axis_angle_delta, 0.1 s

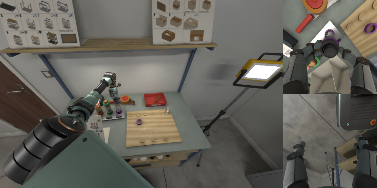R 74 -277 642, 14 -4 -99, 5 100 -4, 126, tips 0 -75 146, 12 74 147, -12 74 147. L 477 588 1072, -1 -1 -100, -9 -100 1, 43, tips 0 31 145, 12 -29 146, -12 -30 146. Base. Head 35 43. Camera 119 49 1699, 60 42 -69, 57 -82 0

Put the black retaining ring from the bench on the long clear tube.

right position: 0.0 0.0 0.0; index: 0.0 0.0 0.0
left position: 0.1 -0.1 -0.2; rotation: 0.99 0.13 0.01 1.2; gripper: 2.8; thumb: 0.0 -1.5 -0.4; index: 0.0 1.0 -0.3; middle: 0.0 1.2 -0.3
base: 0.0 0.0 0.0
head: -0.1 0.0
